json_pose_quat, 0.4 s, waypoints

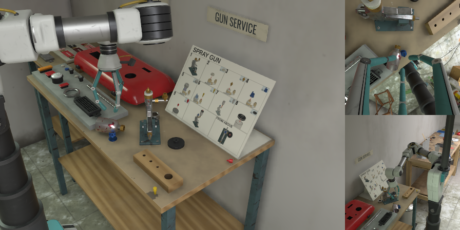R 399 -62 126, -12 -15 -98, -91 -39 17, 42, tips 0 -28 199, 23 13 199, -24 14 199. Base. Camera -129 -1076 814, 53 65 -54, 78 -63 0
{"arm": {"position": [0.399, -0.062, 0.126], "rotation": [0.096, 0.833, -0.545, -0.009], "gripper": 0.042, "thumb": [0.000, -0.028, 0.199], "index": [0.023, 0.013, 0.199], "middle": [-0.024, 0.014, 0.199]}, "base": [0.000, 0.000, 0.000]}

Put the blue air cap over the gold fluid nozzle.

{"arm": {"position": [0.393, -0.061, 0.081], "rotation": [0.101, 0.935, -0.339, -0.035], "index": [0.024, 0.014, 0.199]}}
